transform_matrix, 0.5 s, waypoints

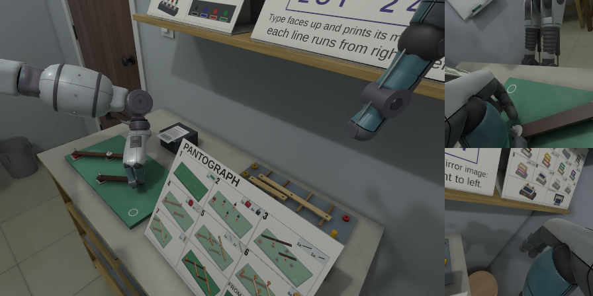R 590 -99 522, 0 -1 -100, 87 -50 0, 119, tips 21 -14 152, 30 130 154, 6 130 155. L 460 502 36, -1 0 -100, 39 92 -1, 17, tips 24 -32 133, 26 -84 136, 9 -54 91. Base. Camera 334 -136 609, 48 66 -58, 83 -56 6
right matrix: 0.500 0.866 -0.003 0.590 0.866 -0.500 -0.007 -0.099 -0.008 0.001 -1.000 0.522; gripper: 0.119; thumb: 0.021 -0.014 0.152; index: 0.030 0.130 0.154; middle: 0.006 0.130 0.155
left matrix: -0.922 0.388 -0.007 0.460 0.388 0.922 -0.004 0.502 0.005 -0.006 -1.000 0.036; gripper: 0.017; thumb: 0.024 -0.032 0.133; index: 0.026 -0.084 0.136; middle: 0.009 -0.054 0.091
base: 0.000 0.000 0.000

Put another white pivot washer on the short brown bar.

left matrix: -0.922 0.388 -0.007 0.483 0.388 0.922 -0.004 0.496 0.005 -0.006 -1.000 0.066; thumb: 0.024 -0.031 0.134; middle: 0.009 -0.055 0.092
